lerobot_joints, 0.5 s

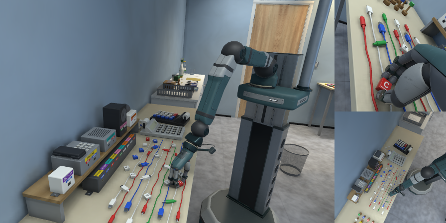R joints 3 71 86 -16 5, 684 -19 817, 4 5 -100, 99 -12 3, 21, tips 15 26 125, 24 62 125, 7 62 126. Torso joints 776. Base. Camera 1252 452 1373, -67 -67 -32, -71 70 5
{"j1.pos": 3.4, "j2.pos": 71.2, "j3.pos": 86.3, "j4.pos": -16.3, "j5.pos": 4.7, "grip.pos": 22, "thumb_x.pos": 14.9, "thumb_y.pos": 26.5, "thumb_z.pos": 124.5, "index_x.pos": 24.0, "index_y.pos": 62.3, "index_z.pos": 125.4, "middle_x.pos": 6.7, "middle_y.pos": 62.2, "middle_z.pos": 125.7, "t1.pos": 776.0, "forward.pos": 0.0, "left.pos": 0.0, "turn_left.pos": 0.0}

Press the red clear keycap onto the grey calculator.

{"j1.pos": 5.6, "j2.pos": 63.3, "j3.pos": 95.6, "j4.pos": -18.5, "j5.pos": 4.6, "grip.pos": 4, "thumb_x.pos": 16.0, "thumb_y.pos": 40.8, "thumb_z.pos": 121.4, "index_x.pos": 22.9, "index_y.pos": 55.6, "index_z.pos": 123.9, "middle_x.pos": 6.2, "middle_y.pos": 60.9, "middle_z.pos": 123.5, "t1.pos": 776.0, "forward.pos": 0.1, "left.pos": 0.0, "turn_left.pos": 0.0}
